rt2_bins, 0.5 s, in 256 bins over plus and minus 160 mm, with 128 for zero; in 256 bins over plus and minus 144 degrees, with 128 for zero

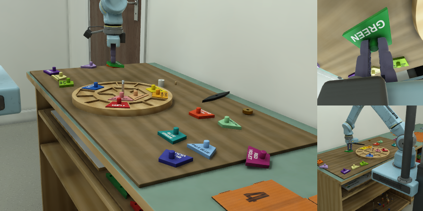R 546 82 855, 0 0 -100, -38 -92 0, 11. Base. Camera -7 -1178 1126, 49 82 -31, 86 -50 4

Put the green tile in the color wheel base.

0 122 64 128 128 128 163 254 128 128 128
